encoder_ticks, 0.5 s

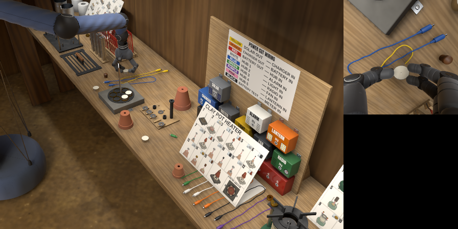R joints 84 61 -103 87 -68 -2 -11, 778 -543 55, 6 3 -100, -62 79 -1, 28, tips 0 -26 158, 15 24 161, -15 24 160. Torso joints 873. Base. Camera -228 -2440 1439, 45 63 -63, 82 -58 1
3007,2736,878,3042,1276,2021,1919,28,0,-26,158,15,24,161,-15,24,160,873,0,0,2048

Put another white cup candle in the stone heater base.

3009,2882,890,3210,1257,1979,2101,13,0,-21,156,15,17,158,-15,18,158,873,0,0,2048
